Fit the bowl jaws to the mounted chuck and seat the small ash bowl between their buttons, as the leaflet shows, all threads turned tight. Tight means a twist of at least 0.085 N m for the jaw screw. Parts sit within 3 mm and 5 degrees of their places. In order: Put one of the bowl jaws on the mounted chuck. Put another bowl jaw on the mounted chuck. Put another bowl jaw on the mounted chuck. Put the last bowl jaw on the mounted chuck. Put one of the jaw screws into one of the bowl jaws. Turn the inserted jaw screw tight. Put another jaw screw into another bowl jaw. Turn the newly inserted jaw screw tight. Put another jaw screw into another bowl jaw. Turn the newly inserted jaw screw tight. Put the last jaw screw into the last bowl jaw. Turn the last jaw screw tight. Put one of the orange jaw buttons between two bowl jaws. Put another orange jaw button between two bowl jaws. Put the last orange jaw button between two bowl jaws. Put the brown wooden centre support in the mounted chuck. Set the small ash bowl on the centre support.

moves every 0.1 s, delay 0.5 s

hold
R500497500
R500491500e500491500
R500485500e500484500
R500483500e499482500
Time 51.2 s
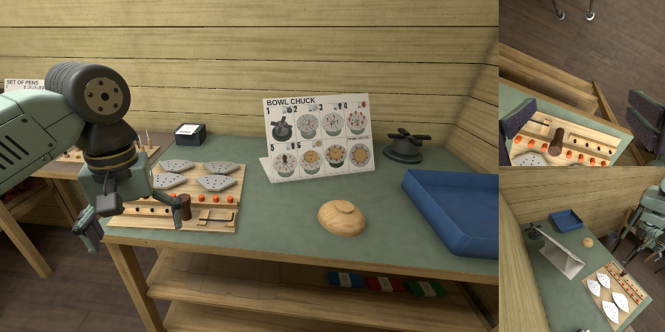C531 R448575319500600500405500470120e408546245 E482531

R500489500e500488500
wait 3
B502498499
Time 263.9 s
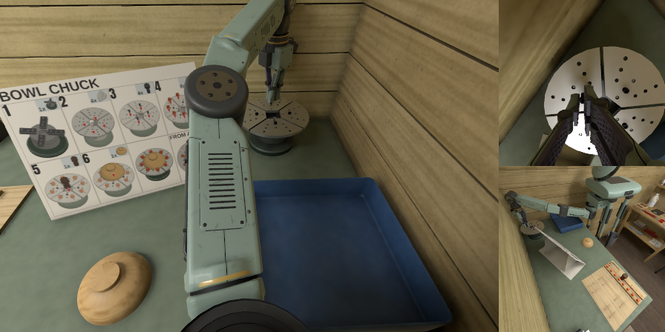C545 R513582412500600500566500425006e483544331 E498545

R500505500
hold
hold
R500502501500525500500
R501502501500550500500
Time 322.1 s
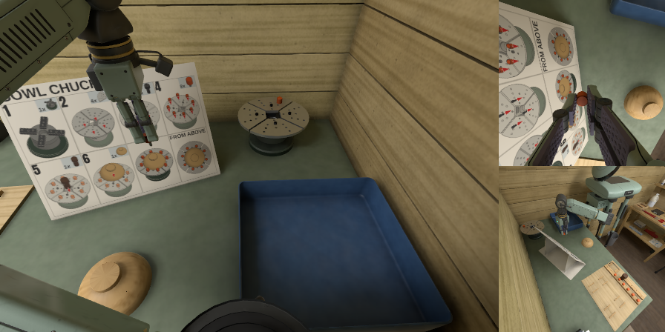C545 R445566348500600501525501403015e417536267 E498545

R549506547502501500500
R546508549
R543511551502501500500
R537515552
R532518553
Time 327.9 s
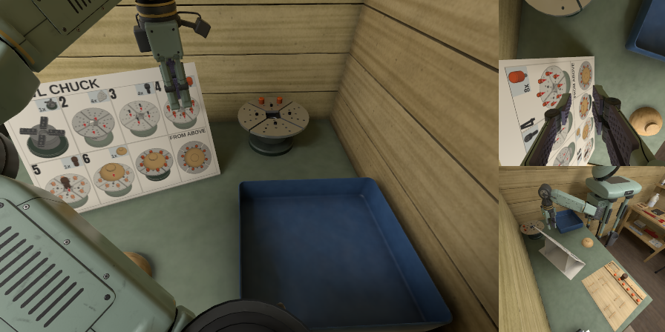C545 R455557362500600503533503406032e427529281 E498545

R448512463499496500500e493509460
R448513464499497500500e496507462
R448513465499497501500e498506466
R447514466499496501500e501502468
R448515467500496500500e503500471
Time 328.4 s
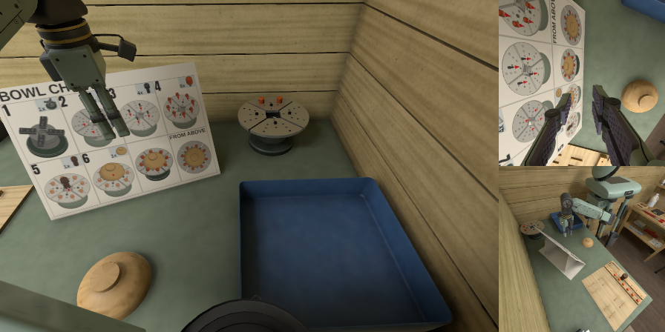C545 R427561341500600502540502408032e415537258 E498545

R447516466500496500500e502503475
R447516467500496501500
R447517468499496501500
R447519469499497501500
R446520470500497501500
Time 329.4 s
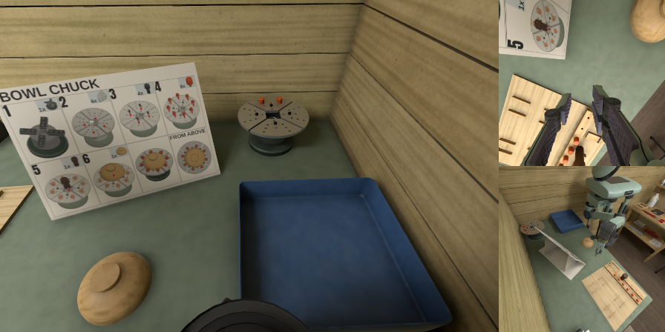C545 R370577303501600501552500414032e412546229 E498545

R462523485499498501500
R473519492499498502500
R483517497
R490512499
hold
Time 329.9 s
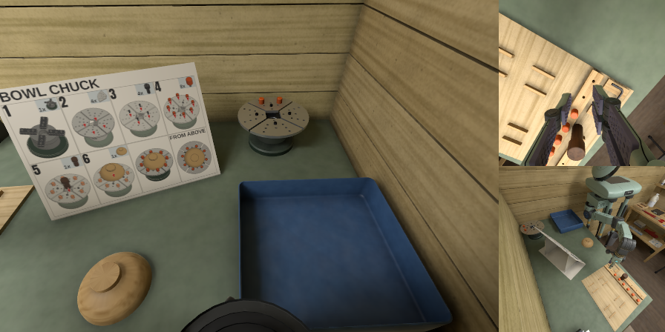C545 R341589288501600501558500418032e409552234 E498545

hold
hold
hold
R499505501
R499509501500500500493
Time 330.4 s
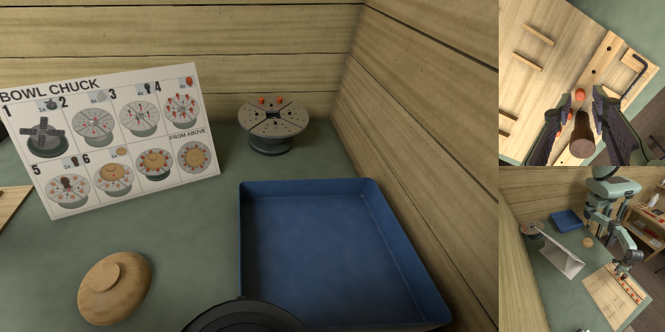C545 R328599283500600500560500420032e407557244 E498545

R500511501
R500509500
R500506500
R500503501500500500484
hold
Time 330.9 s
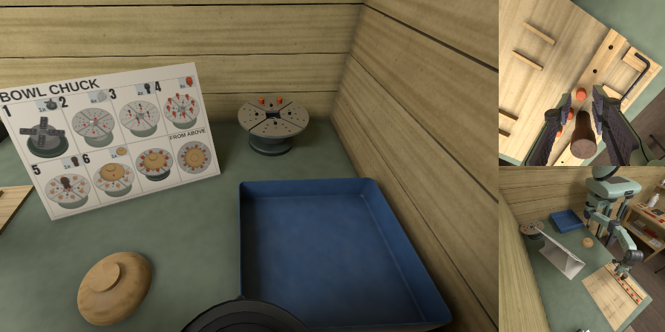C545 R328600283500600500560500420032e407557244 E498545

R500500500
hold
hold
hold
R500498500
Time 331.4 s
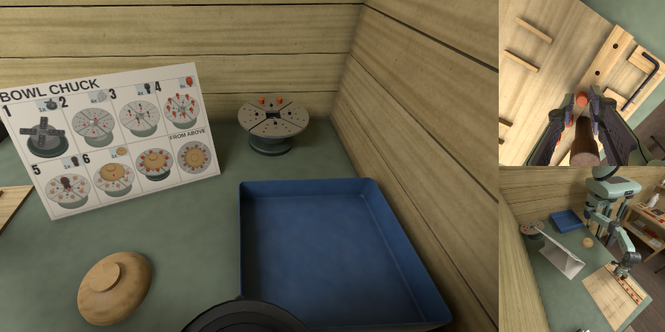C545 R328604283500600500560500420018e407559243 E498545

R500488500
R502477501
R509471506
R519470511
R533470520
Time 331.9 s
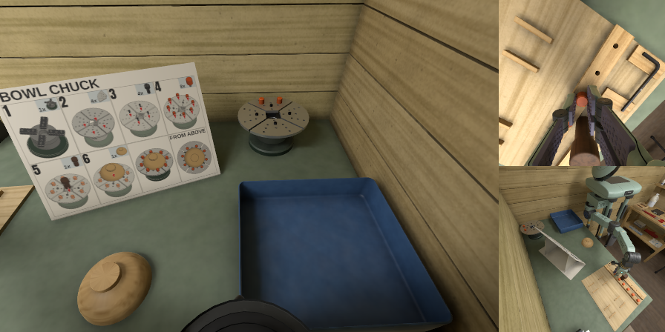C545 R328604283500600500560500420016e407559243 E498545

R545473528
R552478531
R554482532
R556484534501500498500
R555487533
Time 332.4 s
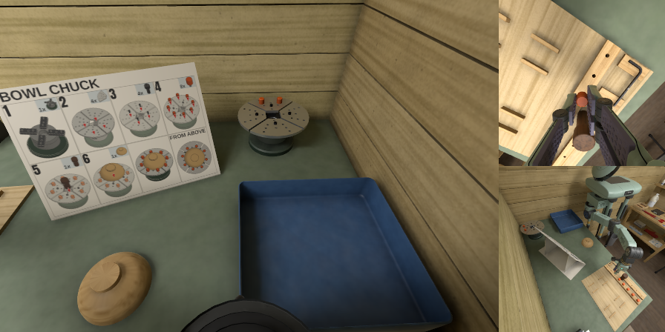C545 R332593286499600500560500420016e408553243 E498545

R556488534
R555489534
R556490535
R555491535
R556492535
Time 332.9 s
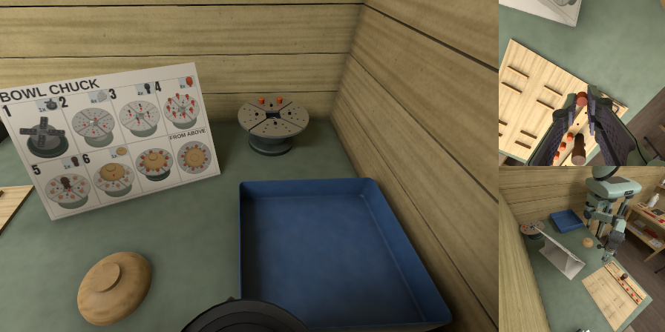C545 R358581302499600500560501420016e411547233 E498545

R556493534
R557493535
R556493535e502495532
R555495534e503497535
R556495535e504499539
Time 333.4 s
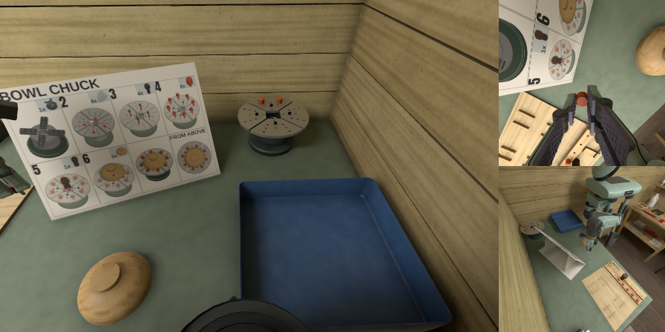C545 R388575320499600500560500420016e412542238 E498545

R556495535e508495540
R555496534e512492540
R556497534
R555497534
R556497534
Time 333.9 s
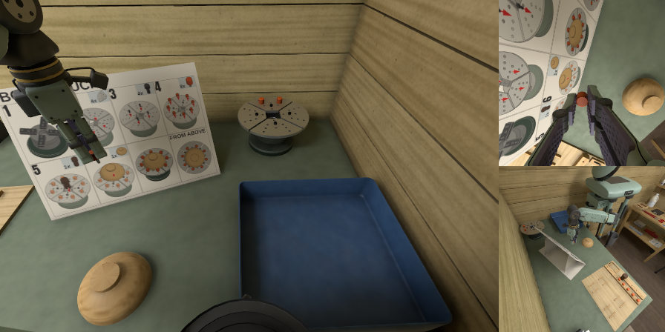C545 R418572339500600500560500420016e414538253 E498545

R555498533
R555499533
R554500534
R556500535
R557501535
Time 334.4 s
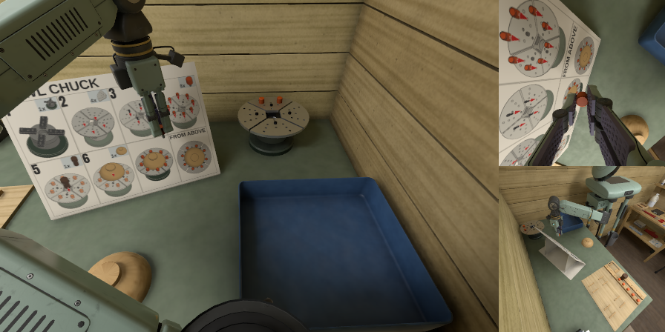C545 R449569358500600500560500420016e421534276 E498545

R555502534
R554502534
R554504534
R556506535
R554508534
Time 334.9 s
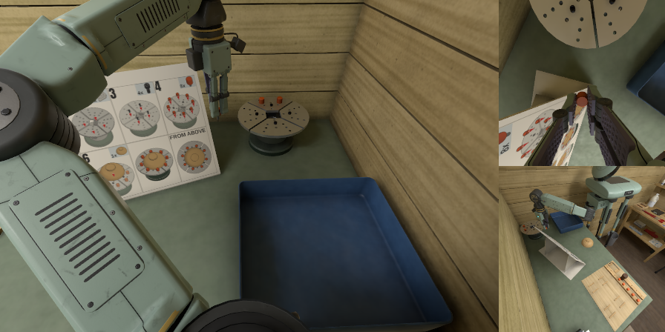C545 R479569376500600499560499420016e437532300 E498545

R549510531
R542512527
R533514522
R521514515
R511512509
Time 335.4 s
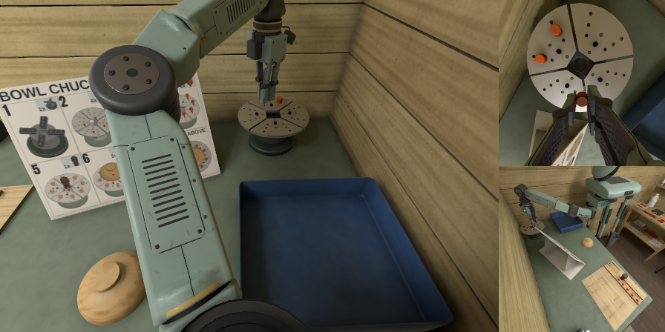C545 R509570394500600499560499420016e464534321 E498545

R503508504
R501504502
hold
hold
R499500500
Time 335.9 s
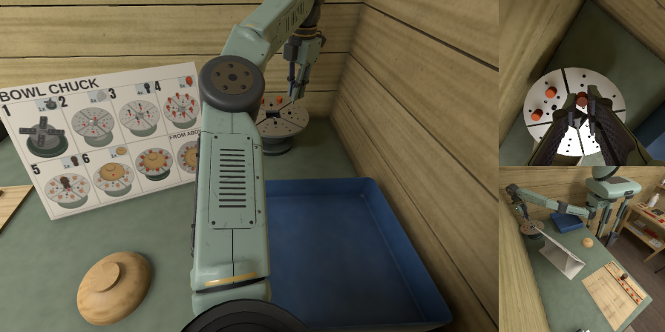C545 R530576407500600500560500420016e490541330 E498545

hold
hold
R499502499
R499505499
R500506499499500500500
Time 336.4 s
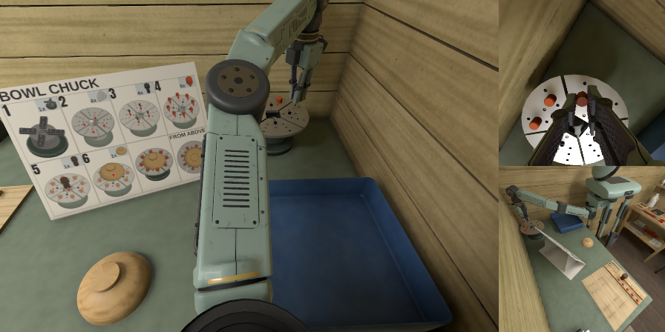C545 R531579408500600500560500420016e491542331 E498545

R500506500
R500506500
R500506500
R500506500
R500506500
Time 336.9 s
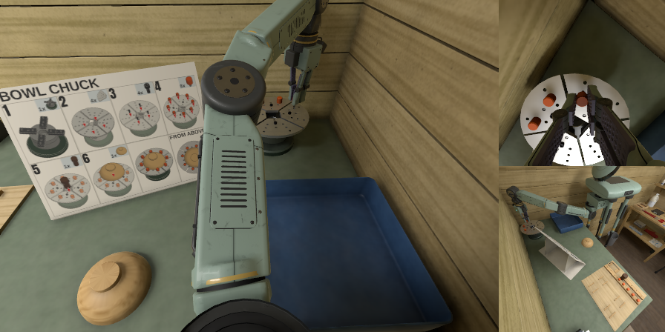C545 R531580408500600500560500420016e490542331 E498545

R500506500
R499505500
hold
hold
R500502500500500500510
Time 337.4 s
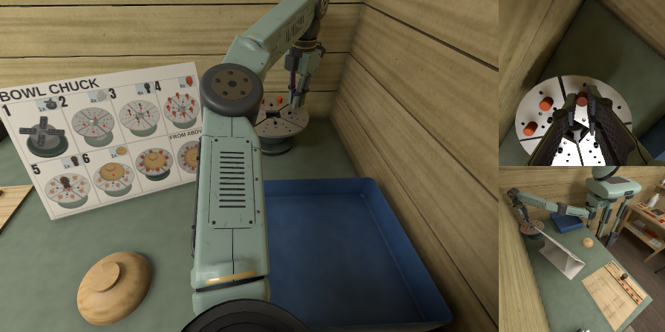C545 R531583408500600500560500420016e489543331 E498545

hold
hold
hold
R500498500
R500492500
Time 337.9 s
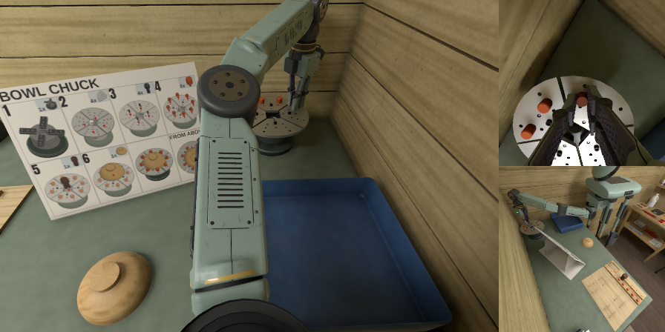C545 R531584408500600500560500420016e488544331 E498545

R499486499
R492485491
R481487483500501500500
R467489474500502500500
R456491466500503500500
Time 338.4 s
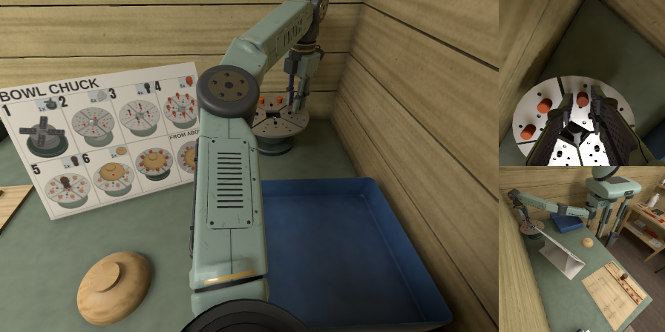C545 R531584408500600500560500420026e487544331 E498545

R449493461499504500500
R447494461499504500500
R445495462499504500500
R444496462498504500500
R445497463498504499500
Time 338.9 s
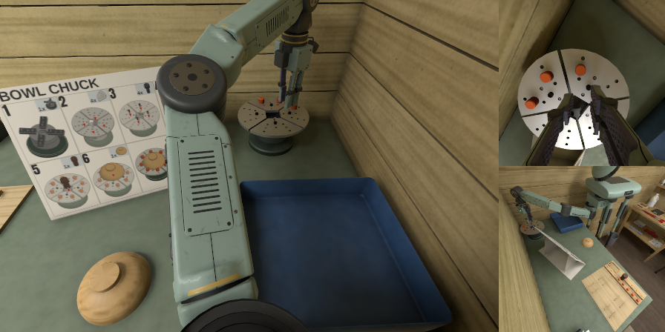C545 R521577399500600501558501419026e476539327 E498545

R445498464499504499500
R444498464499504500500
R444498464498504500500
R444498465498504500500
R443499466499504500500e474504454
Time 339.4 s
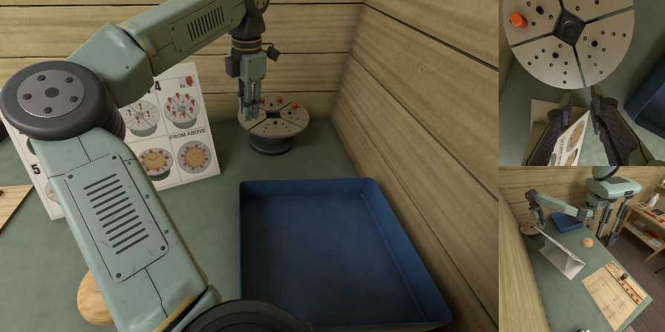C545 R492575378500600501552501415026e444534308 E498545

R442499466499504500500e477506454
R442499467499504500500
R442500469499504500500
R440500468499504501500
R442500469500504501500
